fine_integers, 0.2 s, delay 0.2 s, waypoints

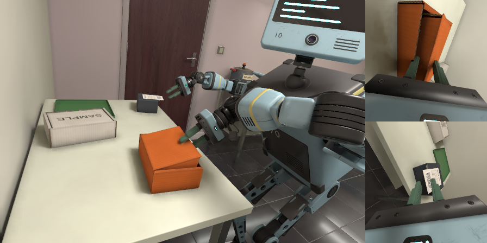R 436 -533 922, 86 19 -47, 50 -10 86, 24. L 571 15 919, 77 -3 -64, 64 -3 77, 35. Base. Camera 872 559 1253, -41 -83 -38, -91 38 16
43596,-53281,92158,16176,16379,11532,2427,57076,1534,91870,17377,16519,7774,3529,0,0,0

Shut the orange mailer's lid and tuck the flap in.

43646,-53262,92183,16177,16379,11532,2427,57360,1701,92133,19503,18323,5436,4611,8,-3,-1
